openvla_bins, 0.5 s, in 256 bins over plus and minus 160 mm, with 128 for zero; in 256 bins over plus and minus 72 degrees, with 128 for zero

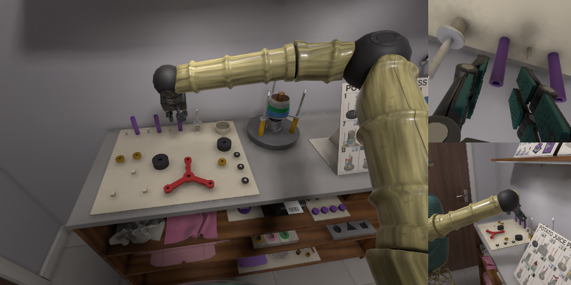R -144 -113 766, -8 25 97, -99 9 -11, 38. Base. Head -3 41. Camera 525, 0 -75 -66

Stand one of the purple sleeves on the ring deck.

129 135 144 128 128 128 86 128 128 128 128 128
